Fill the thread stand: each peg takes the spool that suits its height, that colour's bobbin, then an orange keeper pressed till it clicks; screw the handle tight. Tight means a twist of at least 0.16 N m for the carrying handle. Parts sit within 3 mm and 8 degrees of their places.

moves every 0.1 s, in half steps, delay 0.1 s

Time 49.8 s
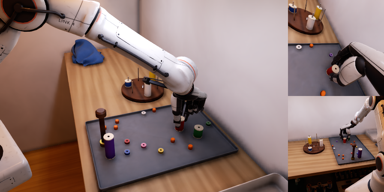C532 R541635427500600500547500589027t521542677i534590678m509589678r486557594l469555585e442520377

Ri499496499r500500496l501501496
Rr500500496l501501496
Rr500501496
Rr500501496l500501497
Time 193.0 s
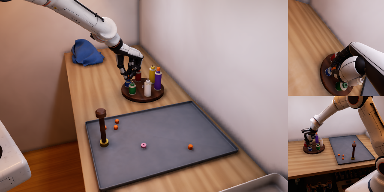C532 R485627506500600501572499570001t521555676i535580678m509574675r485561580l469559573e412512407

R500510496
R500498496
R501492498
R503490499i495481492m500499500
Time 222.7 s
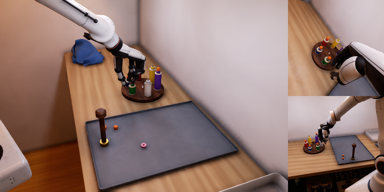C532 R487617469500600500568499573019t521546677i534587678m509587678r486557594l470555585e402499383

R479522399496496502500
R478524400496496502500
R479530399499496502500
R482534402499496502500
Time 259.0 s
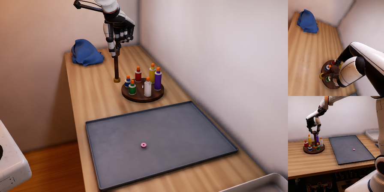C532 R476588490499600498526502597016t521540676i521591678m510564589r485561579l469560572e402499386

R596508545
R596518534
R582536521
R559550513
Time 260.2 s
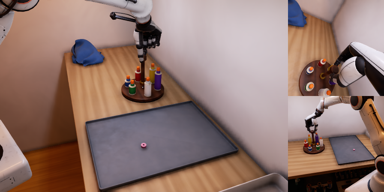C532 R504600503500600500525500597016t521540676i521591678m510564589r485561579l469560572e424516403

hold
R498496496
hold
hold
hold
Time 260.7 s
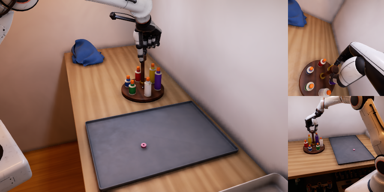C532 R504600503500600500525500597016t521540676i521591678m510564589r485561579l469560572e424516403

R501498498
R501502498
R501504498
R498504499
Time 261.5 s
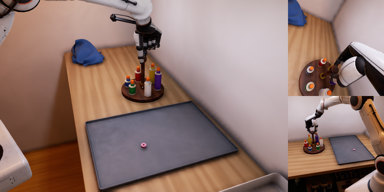C532 R504602503500600500525500597016t521540676i521591678m510564589r485561579l469560572e425517403

R498506496
R499506497
R499504497
hold
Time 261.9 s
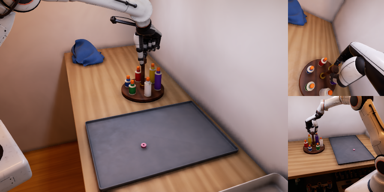C532 R504604503500600500525500597016t521540676i521592678m510564589r485561579l469560572e425517403

hold
Rt500508498i501492498m500500501r500500501l500500501
Rt500499500i500501500m500500502r500499502l500499502
Rt500495500i501505500m500499504r500499503l501499503
R498502499t495496500i506503500m500499504r500499503l501499503
R498502499t487500500i513499500m500500504r500500503
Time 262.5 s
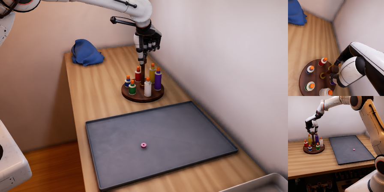C532 R504604503500600500525500597019t521539676i521594678m510563591r486560581l468559574e425517403

Rt480507500i518493500m500500503l501500502
Rt481511500i516490500r500500502
Rt490511500i508491500m500500502r500499502l500500502
Rt501511500i500491499
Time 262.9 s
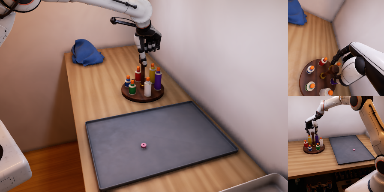C532 R504605503500600500525500597013t501542676i540590678m510563595r486560585l469558577e425517403

Rt508511499i494490497m500500502
Rt510507500i494492498r500500501
Rt509505500l501500501
Rt510504500i495494498r500500501
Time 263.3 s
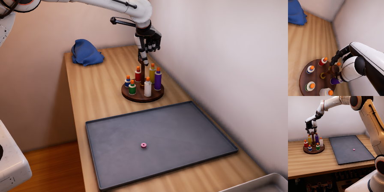C532 R504605503500600500525500597001t501550676i540583678m510563597r486559586l468558578e425517403

R499498497t511504499i494495497m500500501
Rt513503498i492495497
Rt514504498i491495497
Rt514506497i490494497
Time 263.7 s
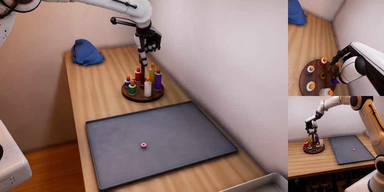C532 R504605503500600500525500597008t506546677i536588678m509563598r486559587l469558579e425517403

Rt513508497i491493497r500500501
Rt512509497i493491497
Rt506500500i495500500
Rt504498500i498502500
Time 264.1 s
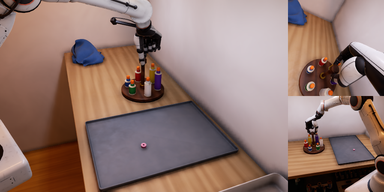C532 R504605503500600500525500597015t517541676i523592678m510563598r486559588l469558579e425517403

Rt502496500i500504500
Rt498497500i503503500
Rt490499500i510501500
Rt482505500i516495500
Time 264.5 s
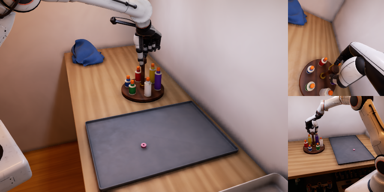C532 R504605503500600500525500597021t521537676i522595678m510563599r486559588l469558579e425517403

Rt480510500i518491500
Rt487511500i512490500
Rt497510500i503490499
Rt506511499i496490498
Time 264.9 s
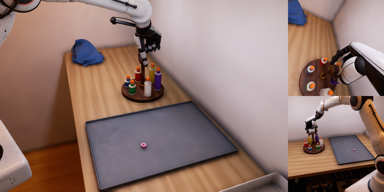C532 R504605503500600500525500597009t499545677i542588678m510563599r486559588l469558579e425517403

Rt509510499i494490497
Rt509506500i495493498
Rt510504500i495494498
Rt511504500i494495498
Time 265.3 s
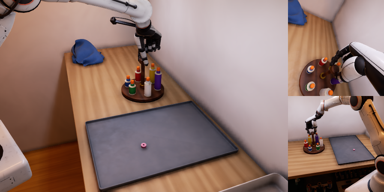C532 R504605503500600500525500597002t501550676i540583678m510563599r486559588l469558579e425517403

Rt512504498i492495497
Rt514504498i491495497
Rt515505498i491494497
Rt515507498i491493497
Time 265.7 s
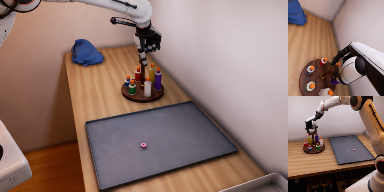C532 R504605503500600500525500597010t507544676i534588678m510563599r486559588l469558579e425517403

Rt513509497i492492497
Rt511510497
Rt504499500i497501500
Rt502496500i499504500
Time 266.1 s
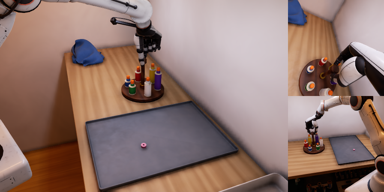C532 R504605503500600500525500597016t519540676i522592678m510563599r486559588l469558579e425517403

Rt500496500i501504500
Rt494498500i507502500
Rt485502500i514498500
Rt480508500i518492500
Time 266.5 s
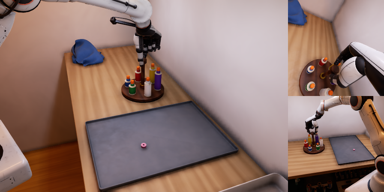C532 R504605503500600500525500597021t520537676i524596678m510563599r486559588l469558579e425517403

Rt483510500i515490500
Rt493511499i507490499
Rt503511499i499490498
Rt508511499i494489498
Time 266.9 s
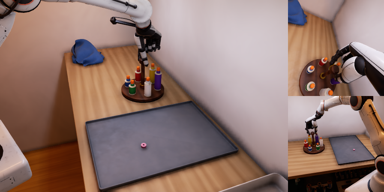C532 R504605503500600500525500597007t499546677i543586678m510563599r486559588l469558579e425517403

Rt509506500i494493498
Rt509505500
Rt510504500i494495498
Rt511504499i493495498
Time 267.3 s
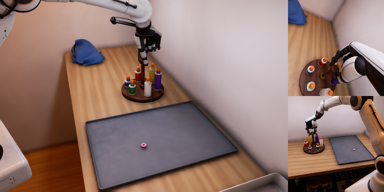C532 R504605503500600500525500597003t502549676i540584678m510563599r486559588l469558579e425517403

Rt513504498i492496497
R499500497t514505498i491495497
Rt515507498i491494497
Rt514508498i491493498
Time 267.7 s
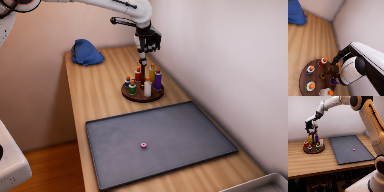C532 R504605503500600500525500597011t508543676i533589678m510563599r486559588l469558579e425517403

Rt512510498i493491498
Rt506500500i495500500
Rt503497499i498503499
Rt501495499i500504499
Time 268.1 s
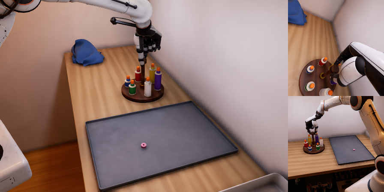C532 R504605503500600500525500597016t520540677i521593678m510563598r486559588l469558579e425517403

Rt497497499i504503499
Rt488500500i511499500
Rt482506500i518494500
Rt481510500i518490500
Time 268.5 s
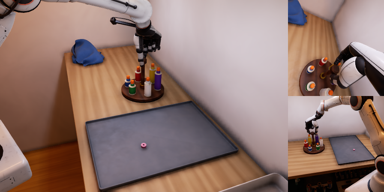C532 R504605503500600500525500597022t516536676i526596677m510563599r486559588l469558579e425517403

Rt489511500i511490500
Rt499511500i501490500
Rt507511499i495490498
Rt509510499i494490497
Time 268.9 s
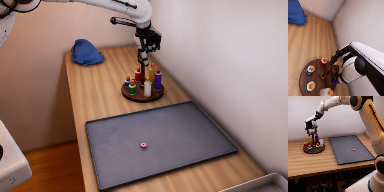C532 R504605503500600500525500597004t499548676i543584678m510563599r486559588l469558579e425517403

Rt509505500i495494498
Rt509504500i494495498
Rt511504500i493495498
Rt512504499i492495498
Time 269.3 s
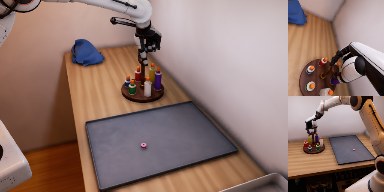C532 R504605503500600500525500597004t502549676i539584678m510563599r486559588l469558579e425517403

Rt514504498i492495497
Rt515506498i491494497
Rt514507498i491493497
Rt513509497i493492497
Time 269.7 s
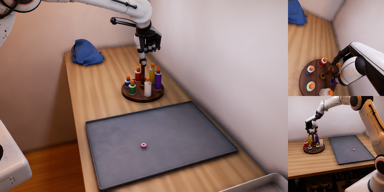C532 R504605503500600500525500597013t511542676i531590678m510563599r486559588l469558579e425517403

Ri495491497
Rt504498500i497502500
Rt502496500i499504500
Rt499496500i501504500
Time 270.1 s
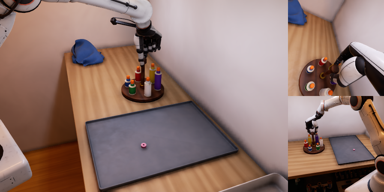C532 R504605503500600500525500597016t520540676i521593678m510563599r486559588l469558579e425517403

Rt492499500i508501500
Rt484504500i516496500
Rt480509500i519491500
Rt486511499i514490499
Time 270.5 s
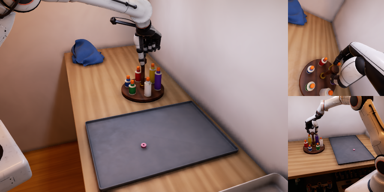C532 R504605503500600500525500597020t512537677i530595678m510563599r486559588l469558579e425517403

Rt495510499i505491499
Rt504510499i497490498
Rt508510500i494490498
Rt509506500i494493498
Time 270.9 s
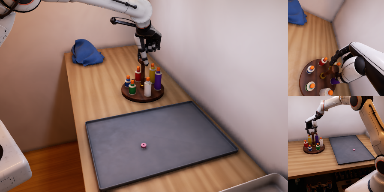C532 R504605503500600500525500597003t500549676i542583677m510563599r486559588l469558579e425517403

Rt509505500i495494498
Rt510504499i494495498
Rt511504499i493495498
Rt513504498i492495497
